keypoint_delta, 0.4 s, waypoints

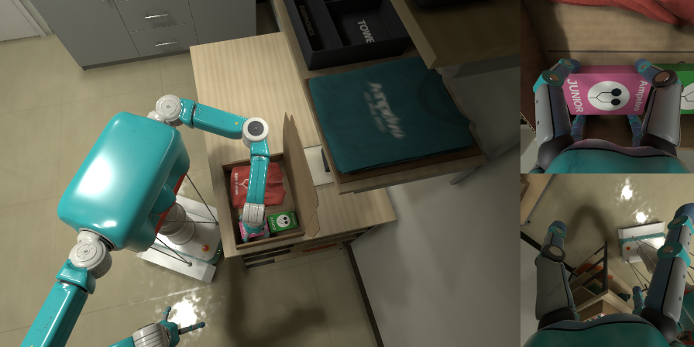R -268 1058 -83, 0 100 0, -28 0 96, 126, tips 0 -73 123, 95 0 109, 0 73 123, -96 0 109. L -21 1201 280, 0 100 0, 54 0 84, 97, tips 0 56 124, 55 0 124, 0 -55 124, -54 0 124. Base. Camera 1226, 0 92 39, 100 0 0

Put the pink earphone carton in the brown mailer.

R501500500498499499500499500t500501500i501500499m500500501r499500499 L500499500504500507497500495t500505500i504500500m500496500r496500500 B501500501
